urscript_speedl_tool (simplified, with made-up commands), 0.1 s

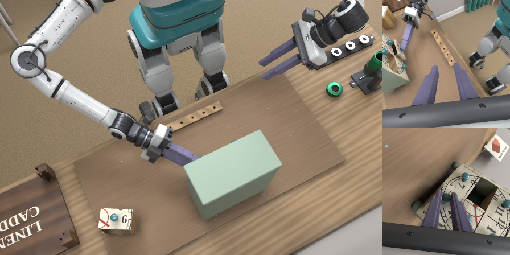R 11 1066 364, 87 37 -34, 45 -86 23, 20. L 205 882 588, -67 74 -7, -11 0 99, 35. Base. Camera 1147, -1 91 42, 100 1 0

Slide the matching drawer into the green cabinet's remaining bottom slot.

right: speedl(in_tool([-0.052, 0.005, 0.042, 0.00, 0.00, 0.00]), a=5)
right: rq_move(255)
left: speedl(in_tool([0.000, 0.000, 0.000, 0.00, 0.00, 0.00]), a=5)
left: rq_move(186)
set_base([0.000, 0.000, 0.00])
